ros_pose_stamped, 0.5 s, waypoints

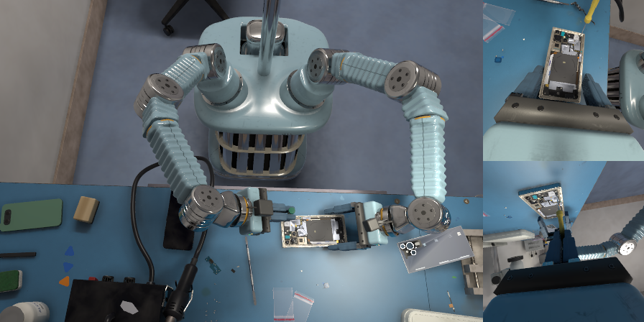R 581 35 99, -9 84 -54, -99 -10 1, 8. L 601 157 23, 4 -74 -67, -100 -6 0, 77. Camera 754 -78 930, -34 0 -94, -3 100 1
right_pose: {position: {x: 0.5807, y: 0.0348, z: 0.0992}, orientation: {x: -0.649, y: 0.591, z: 0.358, w: 0.317}}
right_gripper: {position: 0.0078}
left_pose: {position: {x: 0.6010, y: 0.1565, z: 0.0231}, orientation: {x: 0.665, y: -0.627, z: 0.296, w: 0.280}}
left_gripper: {position: 0.0773}

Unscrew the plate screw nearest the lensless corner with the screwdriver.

right_pose: {position: {x: 0.5793, y: 0.0361, z: 0.1034}, orientation: {x: -0.539, y: 0.694, z: 0.295, w: 0.374}}
right_gripper: {position: 0.0002}
left_pose: {position: {x: 0.6011, y: 0.1568, z: 0.0231}, orientation: {x: 0.664, y: -0.627, z: 0.297, w: 0.279}}
left_gripper: {position: 0.0675}
